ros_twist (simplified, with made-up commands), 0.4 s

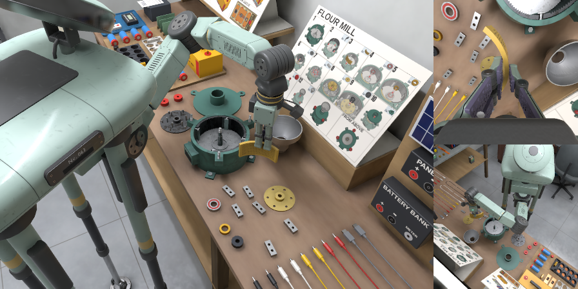R 420 -342 968, 0 0 -100, 99 17 0, 10. Base. Camera -224 -598 1651, 59 38 -71, 53 -85 0

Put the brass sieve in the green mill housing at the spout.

twist: {linear: {x: -0.022, y: 0.166, z: 0.044}, angular: {x: -0.01, y: -0.01, z: 1.80}}
gripper: {position: 0.000}
cmd_vel: {linear: {x: 0.000, y: 0.000}, angular: {z: 0.000}}
